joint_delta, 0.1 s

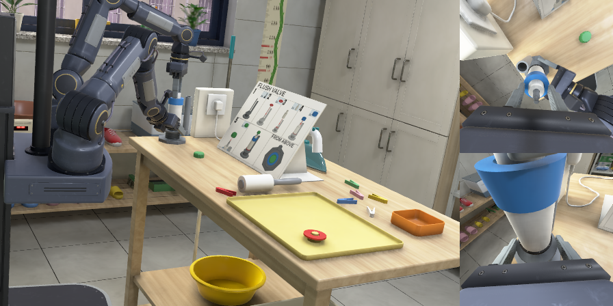R joints -55 73 -3 81 -138 20 138, 473 337 43, 60 59 -55, 70 -72 0, 79. L joints -12 21 -27 86 -10 71 143, 473 339 185, 0 0 -100, -45 -89 0, 48. Torso joints 437. Base. Camera -144 -1798 566, 36 90 -26, 93 -34 12

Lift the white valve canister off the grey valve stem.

R499500499500501501499489 L500500500498501503500472 B500500500
